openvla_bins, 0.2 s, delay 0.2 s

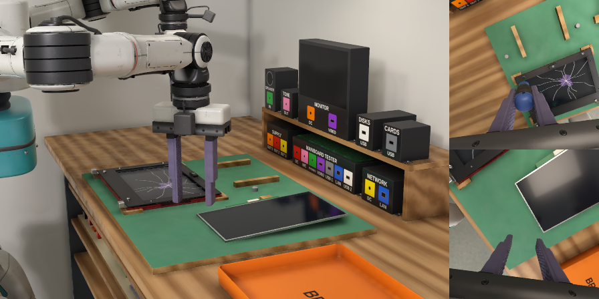R -55 83 1227, 2 97 26, 95 6 -30, 50. L -115 -122 1656, 2 97 25, 15 25 -96, 31. Base. Camera 489, -2 -97 -25

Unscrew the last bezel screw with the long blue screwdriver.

128 128 128 128 128 128 100 129 128 127 127 42 106 1 128 128 128
